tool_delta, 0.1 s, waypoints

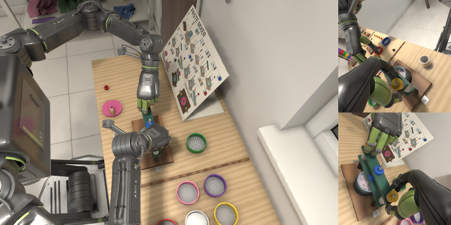R -35 756 344, 2 100 1, 62 -2 78, 39, tips 15 20 125, 24 74 126, 6 74 126, -10 40 62, -22 40 55. L -74 756 511, 0 100 -3, 12 3 99, 37, tips 15 -21 124, 23 -74 126, 6 -74 125, -9 -40 61, -22 -39 56. Base. Camera 916, 2 85 53, 100 -2 0

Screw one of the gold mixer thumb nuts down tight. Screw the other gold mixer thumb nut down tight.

R498501498498502441499t500501500i500499500m500500500r500500502l501498502 L500500500501498441501t500500500i500501500m500500500r499499503l501500502 B500500500
